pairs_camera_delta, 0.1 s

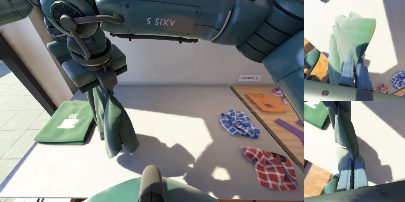R -125 -26 331, -13 47 87, 75 -53 40, 4. L -196 -81 386, 15 70 70, 74 -55 38, 6. Base. Head 0 41. Camera 1404, 0 -75 -66

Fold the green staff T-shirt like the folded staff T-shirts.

R: position x=+5 y=-18 z=+3 rotation rx=+1.7 ry=-3.9 rz=-5.1 grip=-3 | L: position x=-2 y=-12 z=-4 rotation rx=+1.7 ry=-4.1 rz=-5.3 grip=-6 | base forward=+0 left=+0 turn_left=+0.0 | head pan=+0.0 tilt=+0.1
